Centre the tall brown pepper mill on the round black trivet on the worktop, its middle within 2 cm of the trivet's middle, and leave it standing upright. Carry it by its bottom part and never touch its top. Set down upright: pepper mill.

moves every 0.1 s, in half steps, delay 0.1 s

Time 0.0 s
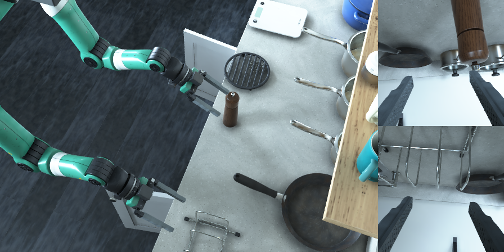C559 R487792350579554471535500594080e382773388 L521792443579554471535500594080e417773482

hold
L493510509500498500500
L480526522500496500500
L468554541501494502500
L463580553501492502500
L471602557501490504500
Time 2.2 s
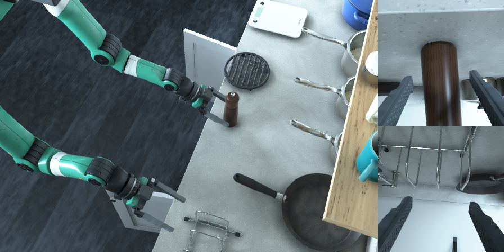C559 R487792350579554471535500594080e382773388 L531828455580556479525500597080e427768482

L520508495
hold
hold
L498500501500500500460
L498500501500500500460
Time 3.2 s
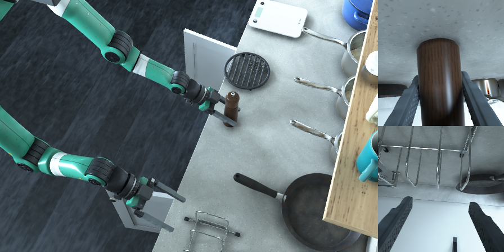C559 R487792350579554471535500594080e382773388 L535830453580556479525500597051e435763480

L500478500500500500490
L502456499
L502442499500500500500
L500444500
L498462501
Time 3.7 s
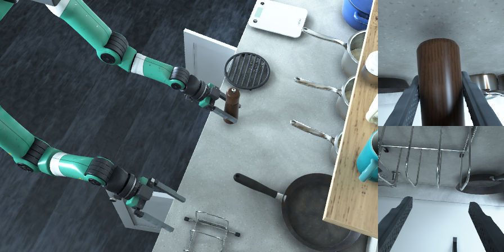C559 R487792350579554471535500594080e382773388 L535823453580556479525500597051e431766481

hold
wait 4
L502498499
hold
hold
L502500499
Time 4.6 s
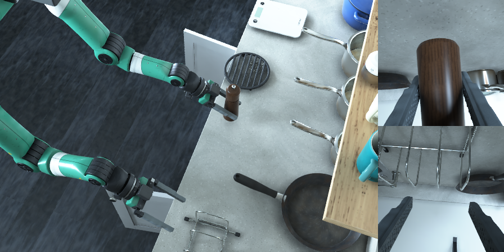C559 R487792350579554471535500594080e382773388 L535820453580556479525500597051e429767481

hold
hold
hold
B500503500
B500512500
B499526500
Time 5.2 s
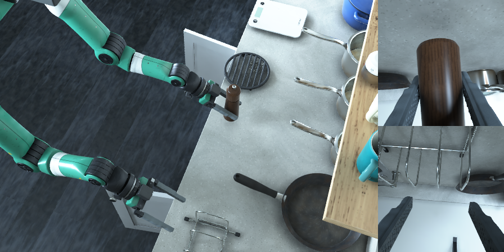C559 R487792350579554471535500594080e382773388 L536820453580556479525500597051e430767481

B499541501
B498553501
B498561501
B498566501
B498567501
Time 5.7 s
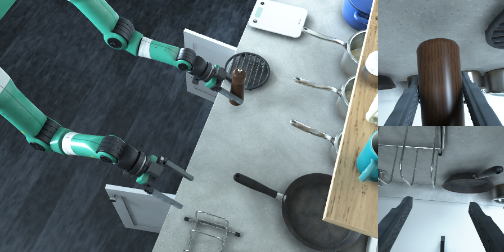C559 R493792369579554471534500594080e389773408 L542820473580556479525500597051e436767501

B498566501
B498560500
B498551500
B499540500
B499527501
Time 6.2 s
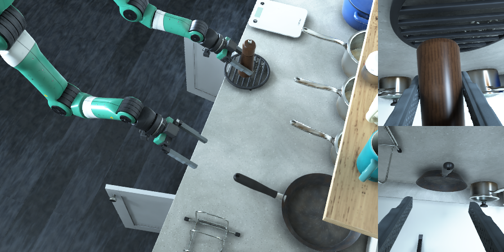C559 R503792398579554471534500594080e399773438 L551820502580556479525500597051e446767531

B500512501
hold
hold
hold
hold
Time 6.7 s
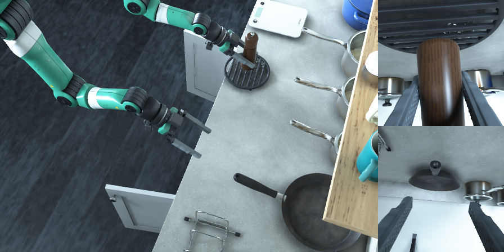C559 R506792406579554471534500594080e401773444 L554820510580556480525500597051e448767537

hold
L499510498
L499522496
L499528496
L499524496
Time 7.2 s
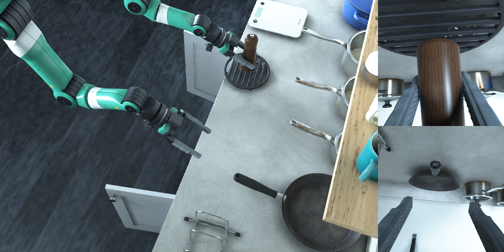C559 R506792406579554471534500594080e401773444 L554821510580556480525500597051e448767537

L499518498
L500514500
hold
hold
L500500500
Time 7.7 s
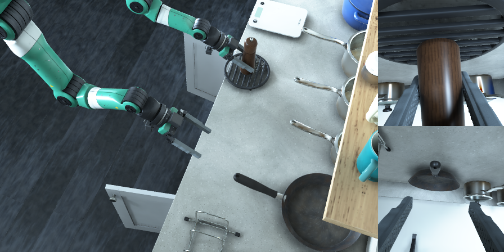C559 R506792406579554471534500594080e401773444 L554826510580556480525500597051e450765536

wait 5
L497502499
hold
hold
hold
L500502500501500502529
hold
hold
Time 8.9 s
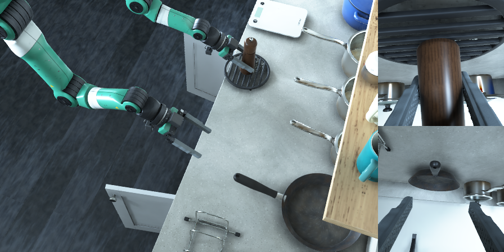C559 R506792406579554471534500594080e401773444 L554826509580556480525500597051e450766536

hold
hold
hold
L496498501
L479494505
L455486511
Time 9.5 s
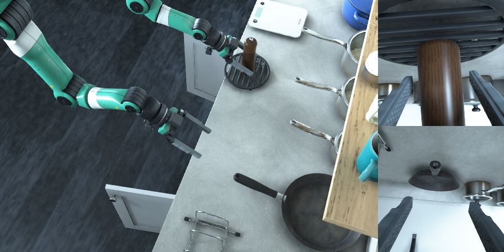C559 R506792406579554471534500594080e401773444 L554826510580556480525500597080e450765536

L426474518
L404462523
L393454527
L394450529
L409452523499500498500
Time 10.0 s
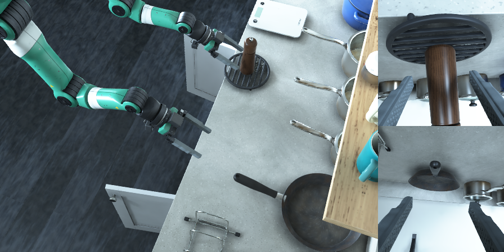C559 R506792406579554471534500594080e401773444 L538820513580557480525500597080e430774541

L428458519
L457474511
hold
hold
hold
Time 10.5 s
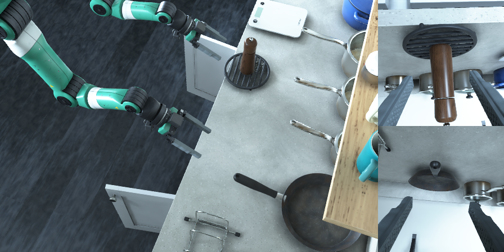C559 R506792406579554471534500594080e401773444 L523812517580556480525500597080e415777546

hold
hold
hold
hold
hold
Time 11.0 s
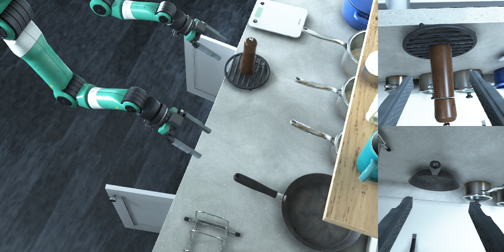C559 R506792406579554471534500594080e401773444 L523812517580556480525500597080e415777546

hold
hold
hold
hold
hold
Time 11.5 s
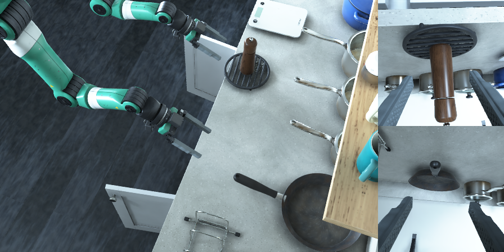C559 R506792406579554471534500594080e401773444 L523812517580556480525500597080e415777546

done
